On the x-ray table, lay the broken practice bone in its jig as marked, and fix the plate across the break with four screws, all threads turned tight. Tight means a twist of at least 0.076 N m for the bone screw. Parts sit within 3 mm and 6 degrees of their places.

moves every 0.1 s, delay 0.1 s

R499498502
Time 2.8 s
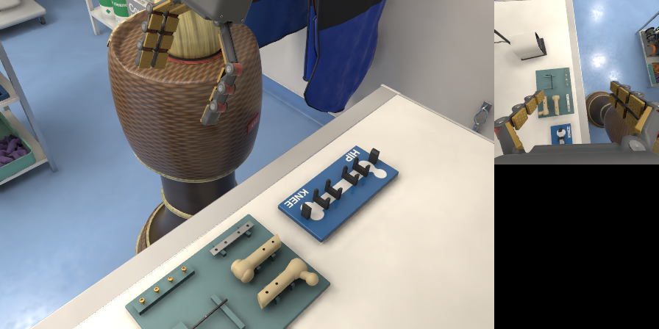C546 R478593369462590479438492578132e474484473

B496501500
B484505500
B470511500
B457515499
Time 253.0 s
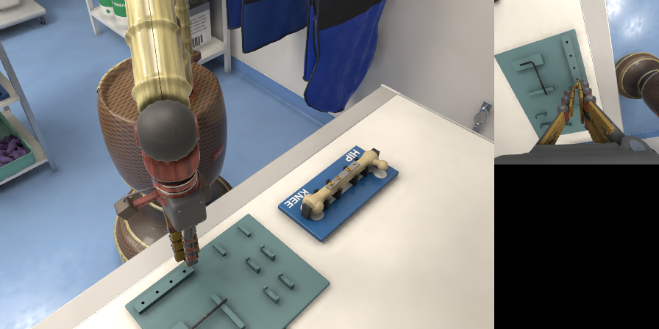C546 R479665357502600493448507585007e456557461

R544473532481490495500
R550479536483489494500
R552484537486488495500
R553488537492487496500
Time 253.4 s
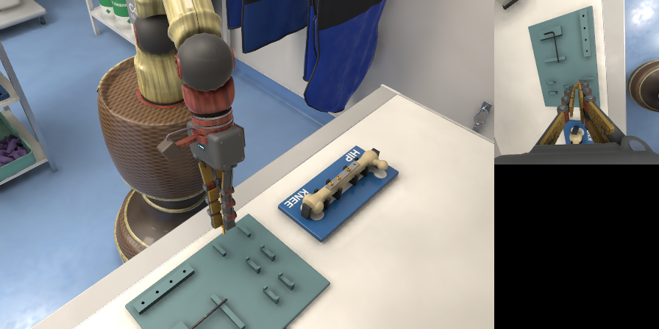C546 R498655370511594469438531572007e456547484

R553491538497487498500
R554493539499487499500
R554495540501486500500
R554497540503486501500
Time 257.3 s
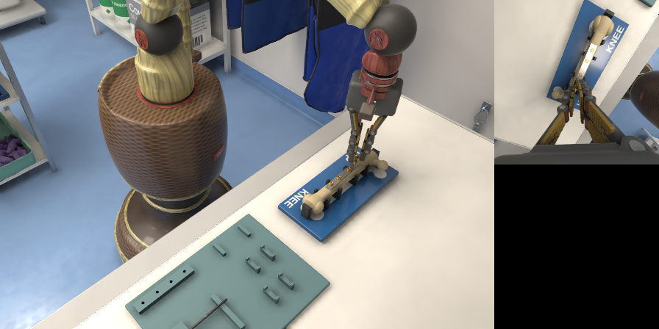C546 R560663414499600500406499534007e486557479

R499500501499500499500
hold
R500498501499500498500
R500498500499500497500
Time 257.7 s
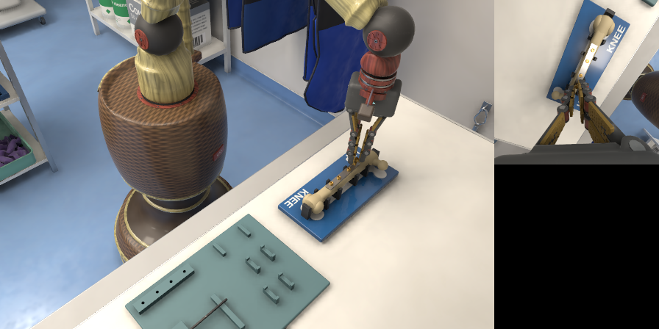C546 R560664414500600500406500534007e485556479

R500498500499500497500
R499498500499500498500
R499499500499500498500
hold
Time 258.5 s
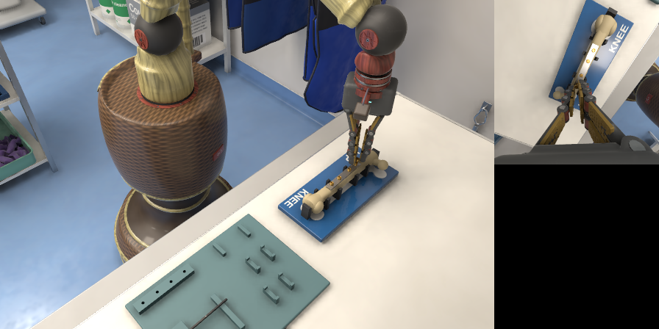C546 R561664414504600498406505534007e484555480

hold
R500499500
hold
R500500500
R500501500
R499502500
R499502500
R499502500
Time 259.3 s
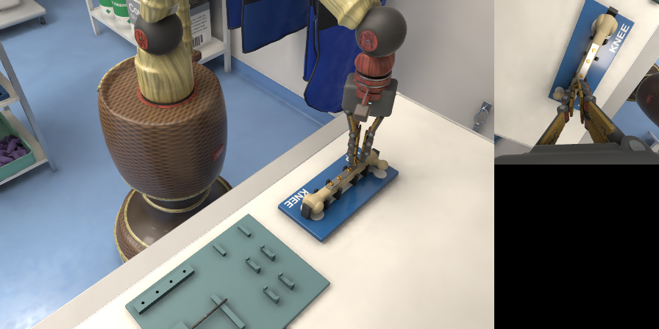C546 R561665414504600498406505534007e484556480

hold
R500500500
hold
R500500500
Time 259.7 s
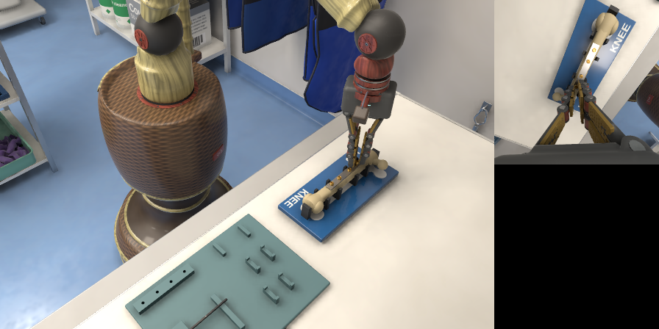C546 R561666414504600498406505534007e484556480

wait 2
R501499500502523502500
R502499499503547504500
R502499498503558503500
R501499498502560501500
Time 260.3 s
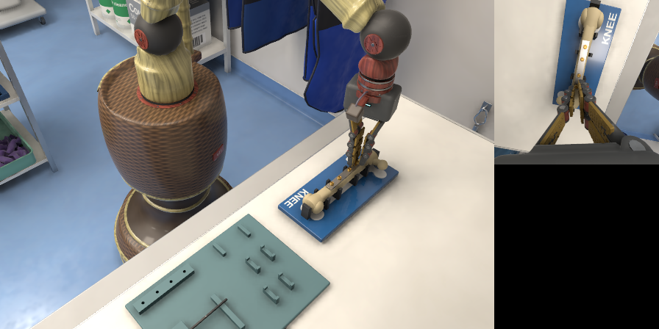C546 R561666413499600499429500570007e487558478

R500499497500561499500
R500499497500561499500
R499499497500561499500
R498499497500561500500
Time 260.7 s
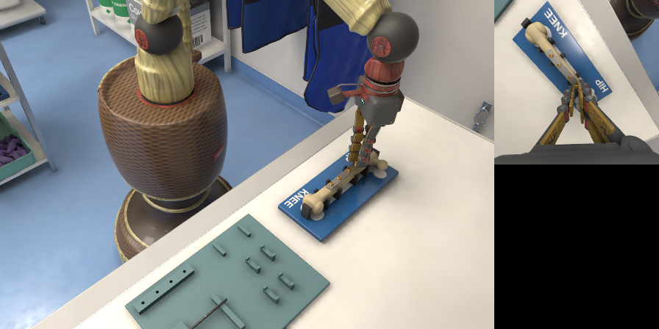C546 R562666412499600500509500600007e488558477

R498499497500561500500
R497499498500559499510
R497499499500539499506
R498499500500516500500
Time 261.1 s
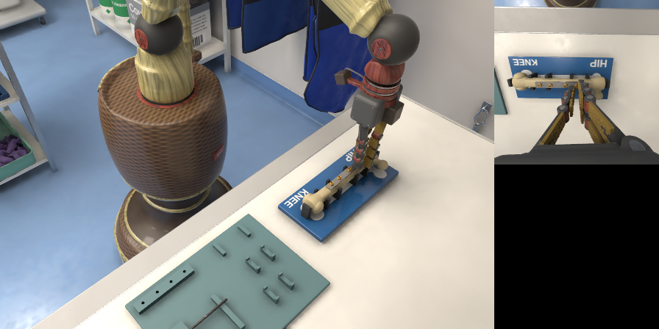C546 R561666411499600500581500559007e487558476

hold
hold
hold
R500498501500497499500
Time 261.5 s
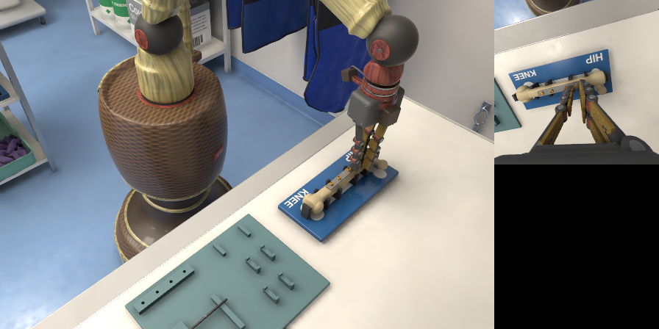C546 R561666411499600500585501553013e488559476

R500498502500477500500
R501498503500454500500
R501498503500442500500
R501498504500440500500
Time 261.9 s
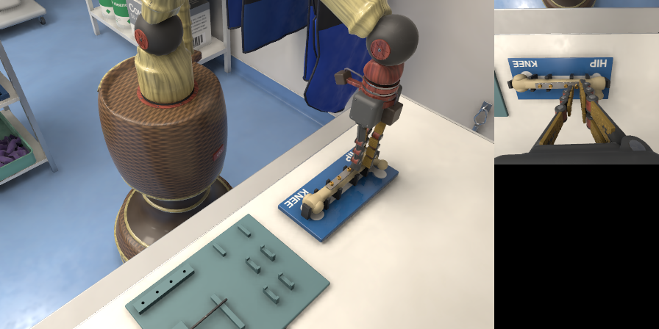C546 R561666411499600500563500578013e488558477

R500498504500439500500
R499498504500439500500
R498498503500439500500
R498498503499439500500
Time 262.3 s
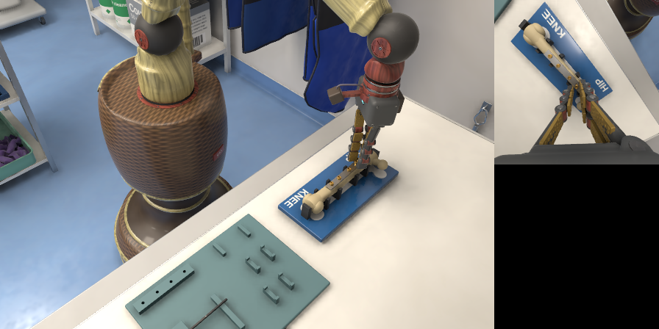C546 R562666413499600501469499595013e487558477

R497498503499439500500
R496498503500442500500
R497499502500461500500
R498499501500484500500
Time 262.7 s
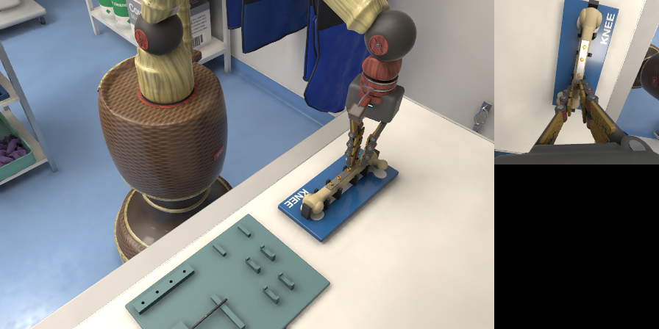C546 R561665414499600500408499540013e487557478

hold
hold
R499498500500501500487
hold
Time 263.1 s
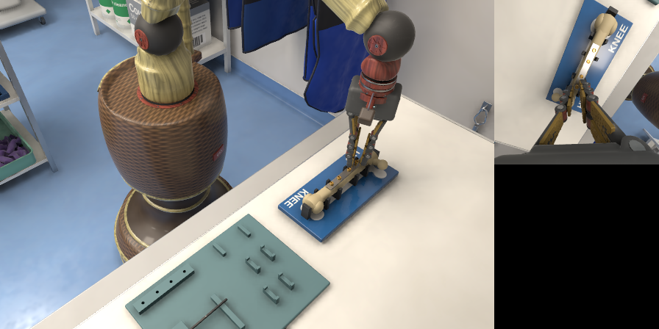C546 R561666414499600500406499534013e487557478

hold
hold
hold
R499498501
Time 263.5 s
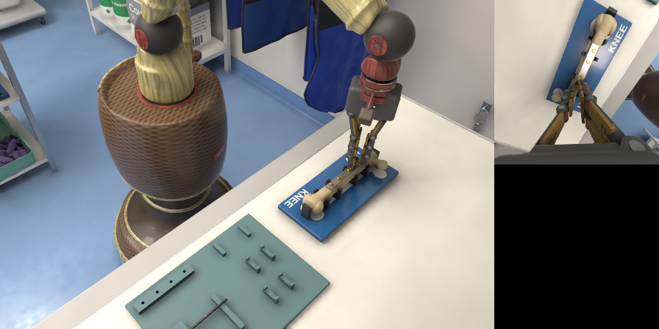C546 R561666414499600500406499534008e487557478

hold
hold
R499498501500502500500
R500498500500522500500
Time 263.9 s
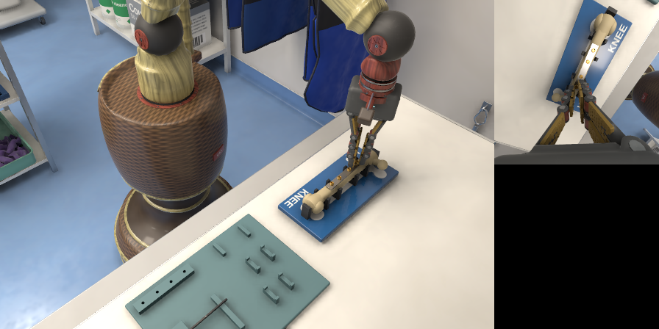C546 R561666414499600500406499534007e486557478

R501498499500546500500
R502498498500558500500
R501499498500560500500
R501499498500561499500
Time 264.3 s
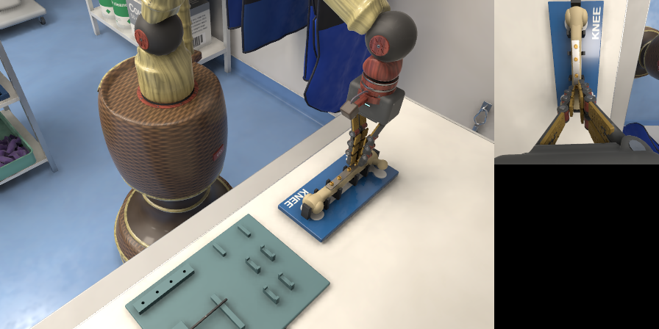C546 R561666413499600500446499584007e487558478

R500498497500561499500
R499498497500561499500
R499498497500561500500
R498498498500561500500
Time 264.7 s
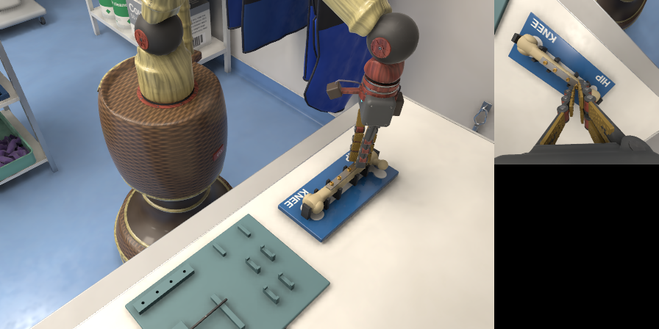C546 R562666412499600500532500595007e488558477

R497498498500558499510
R498498499500539499506
R499498500500516500500
hold
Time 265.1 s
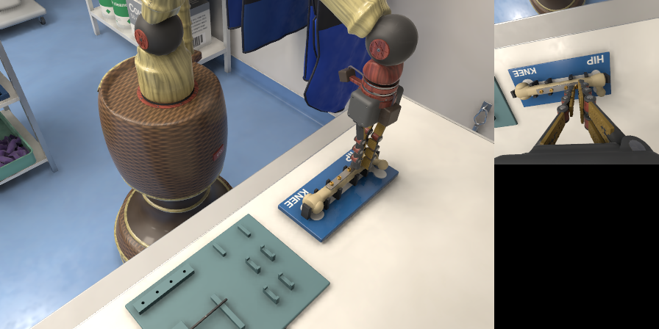C546 R561666411499600500584500554007e488559476

hold
hold
R499499501500497499500
R499499502500478500500
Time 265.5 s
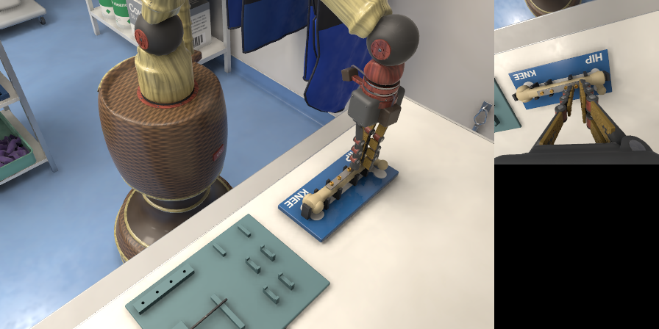C546 R561666411499600500584501554013e487558476

R500498502500455500500
R502498503500442500500
R501498504500439500500
R500499504499439500500
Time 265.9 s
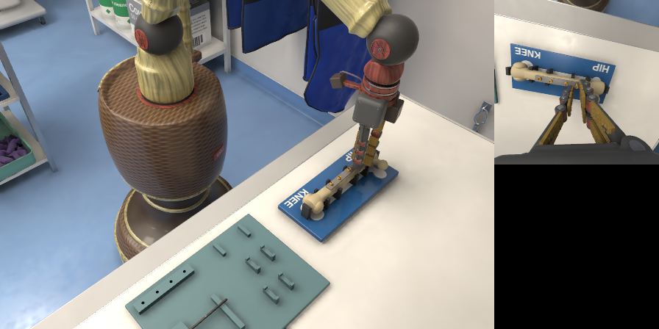C546 R562666412499600501535500594013e488558477

R499498504499439500500
R498498504500439500500
R497498503500439500500
R496499502500439500500
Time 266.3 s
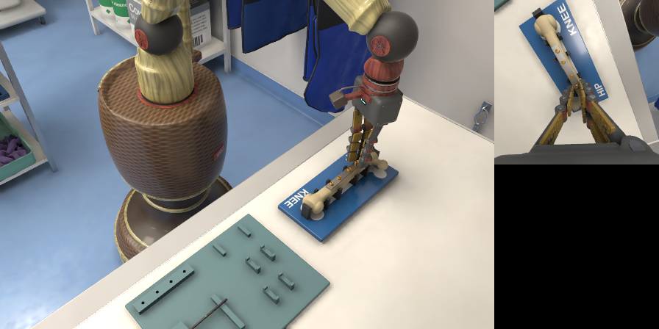C546 R562666413499600500449500586013e487558478

R496499502500441500487
R497499502500461500500
R499498502500484500500
R499498501
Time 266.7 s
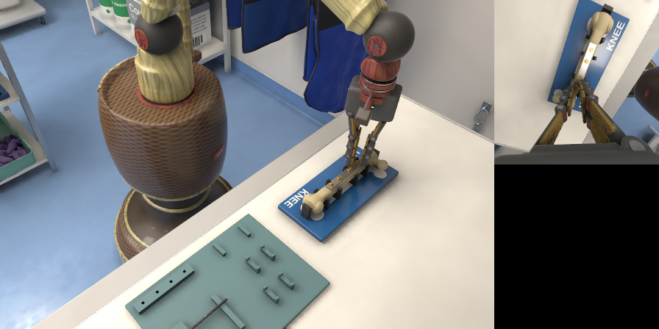C546 R561666414500600500406500534012e486557478

hold
hold
hold
hold
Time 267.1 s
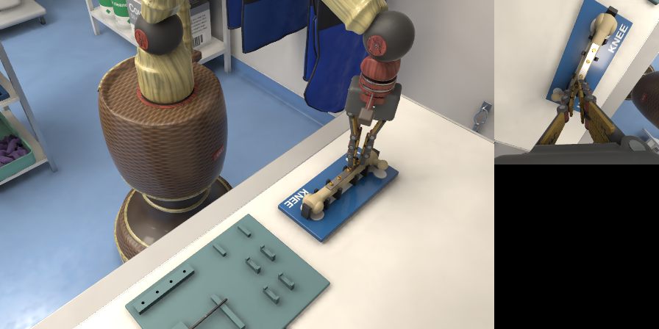C546 R561666414500600500406499534007e486557478

R499499500500503500500
R500499500500523500500
R501499499500546500500
R502499498500558500500
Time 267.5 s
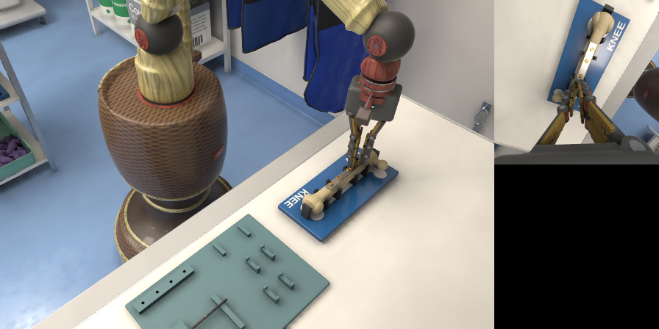C546 R561666414500600500416499554007e487558478

R502499498500560500500
R501499497500561500500
R500499497500561499500
R499499497500561499500
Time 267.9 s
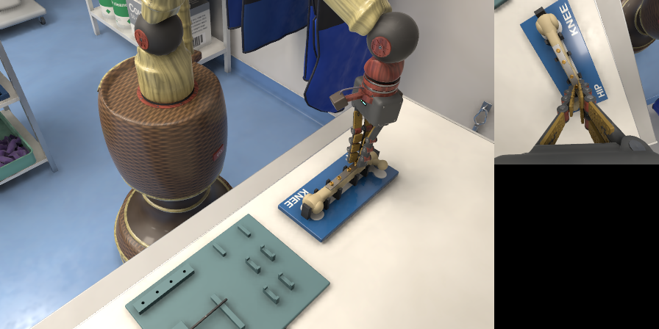C546 R562666412499600500488500599007e488558477

R498499497500561500500
R498499498500561500500
R497499498500558500510
R498499499500539499506
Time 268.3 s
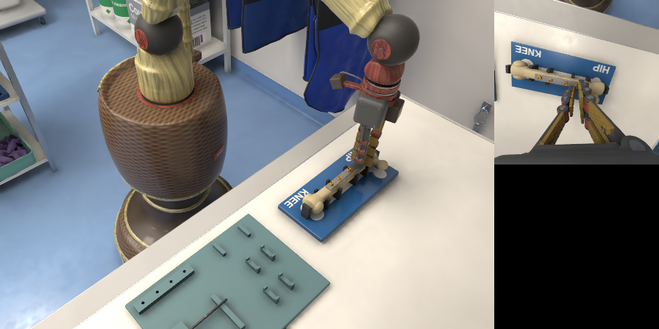C546 R561666411499600500569500572007e488559476

hold
R499499501499503500500
hold
hold
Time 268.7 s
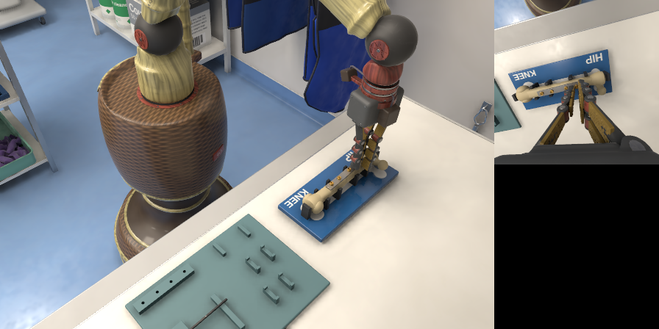C546 R561666411499600500585501553009e488559476

R499497501500497500500
R500497501500477500500
R501498502500454500500
R501499503500442500500
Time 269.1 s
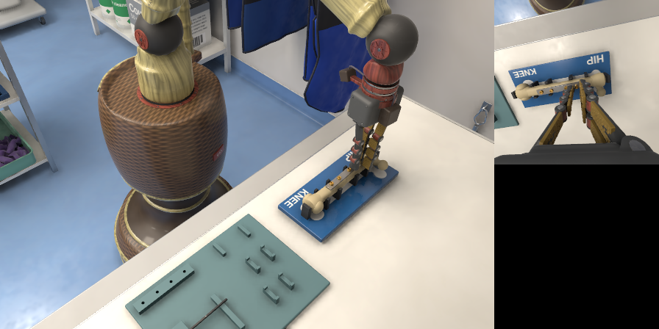C546 R561666411499600500571501571013e488558477

R501499504500439500500
R500498504500439500500
R499498504500439500500
R498498504500439500500
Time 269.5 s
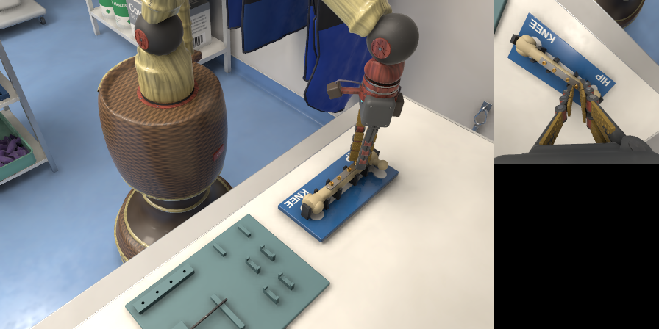C546 R562666412499600500501500600013e488558477

R497499503500439500500
R497499503500439500500
R497499502500442500487
R497498502500461500500
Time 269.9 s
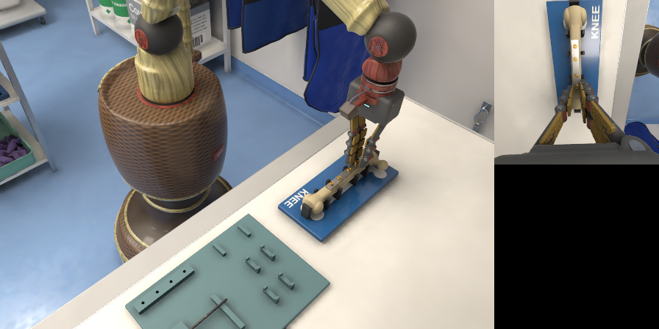C546 R561666414500600500417499555013e487558478

hold
hold
hold
hold
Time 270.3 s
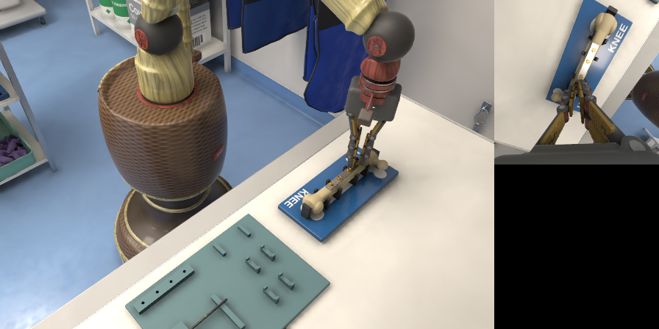C546 R561666414499600501406499534008e487557478

R499498500499502500500
R500498500500522500500
R501498499500546500500
R502499498500558500500
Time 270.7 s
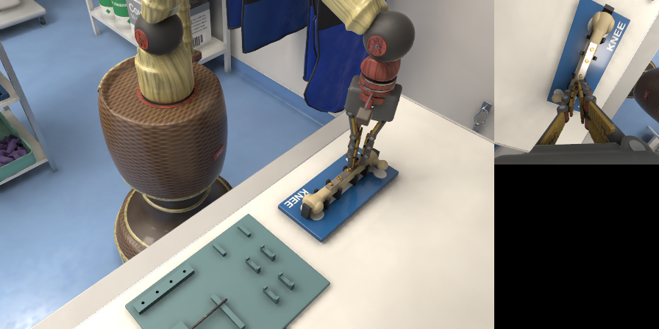C546 R561666414499600500416499554007e487558478

R502499498500560500500
R501499498500561500500
R500499497500561499500
R499499497500561499500
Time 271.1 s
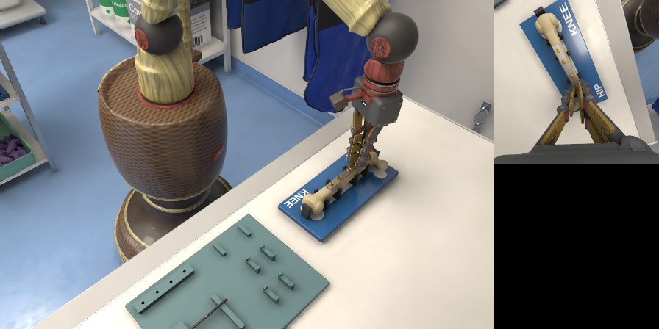C546 R562666413499600500488500599007e488558477

R498499497500561500500
R497499498500561500500
R497499498500558500510
R498499499500539500506
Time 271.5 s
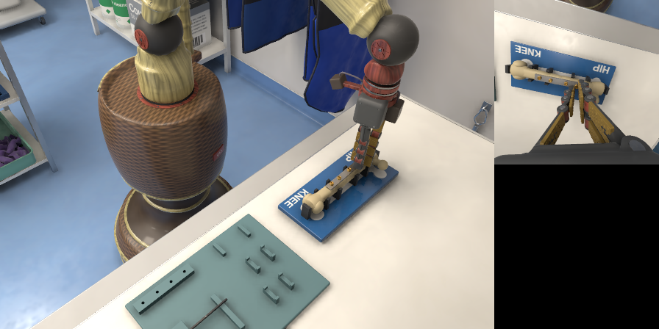C546 R561666411499600500569500572007e488559476

R499499500500516500500
hold
hold
hold
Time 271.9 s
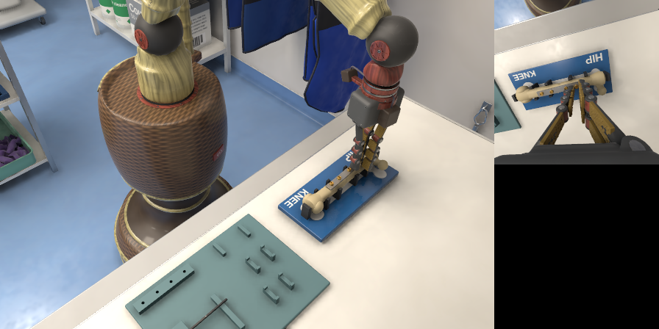C546 R561666411499600501585501553013e488559476

R499497501500497500500
R500498502500478500500
R501498502500454500500
R501498503500442500500
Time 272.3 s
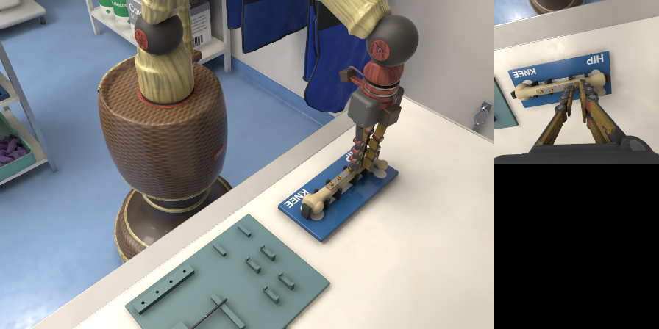C546 R561666411499600501571500570013e488559476

R500498504500439500500
R499498504500439500500
R499498504500439500500
R499498504500439500500
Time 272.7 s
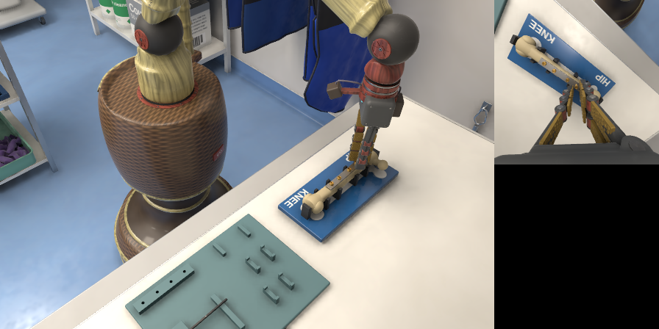C546 R562666412499600500490499600013e488558477

R498499503500439500500
R497499503500439500500
R496499502500442500500
R497498502500461499500
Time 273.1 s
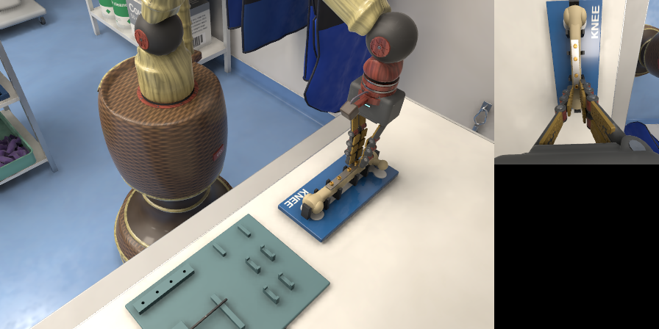C546 R561666414499600500423499564013e487558478

R498498501500484499500
hold
hold
R499499500500501500487
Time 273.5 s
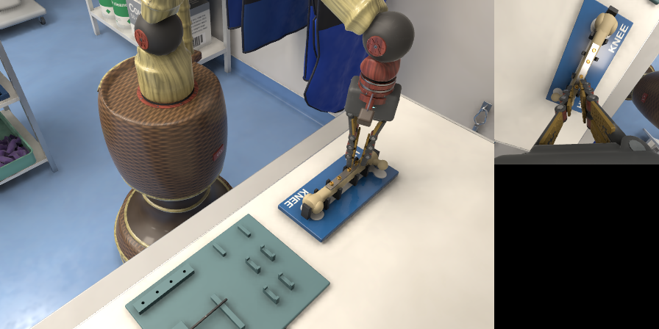C546 R561666414500600500406500534013e486557478

hold
hold
hold
hold
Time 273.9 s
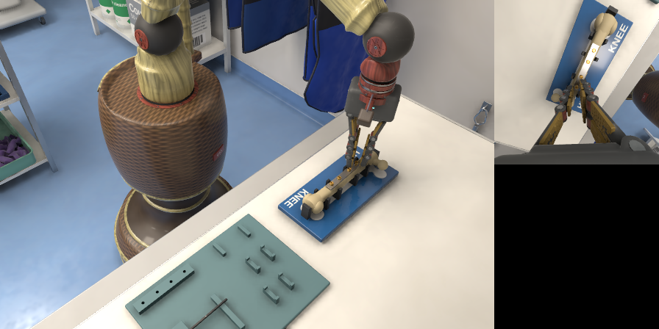C546 R561666414500600500406500534010e486558478

hold
hold
hold
R500498501500502500500
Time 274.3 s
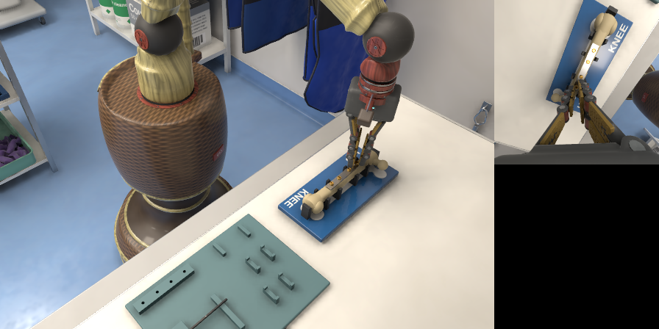C546 R561666414500600500406500534007e486558478

R500499500500522500500
R501499500500545500500
R502499499500558500500
R502499498500561500500
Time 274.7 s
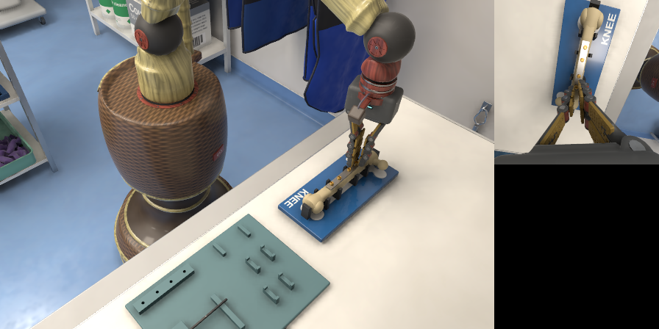C546 R561666413499600500429500570007e487558478

R501499497500561500500
R500499497500561499500
R499499497500561499500
R499499497500561499500
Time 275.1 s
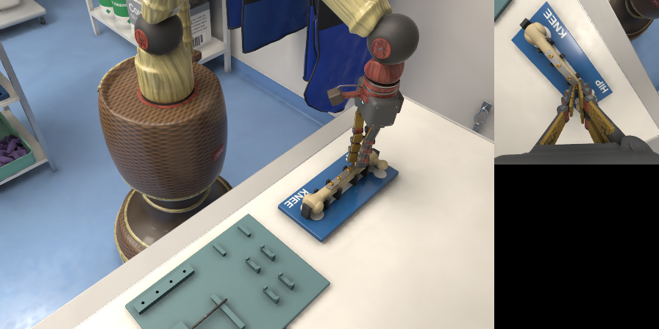C546 R562666412499600500510500599007e488559477

R498499497500561500500
R497499498500558500510
R498499499500539500506
hold
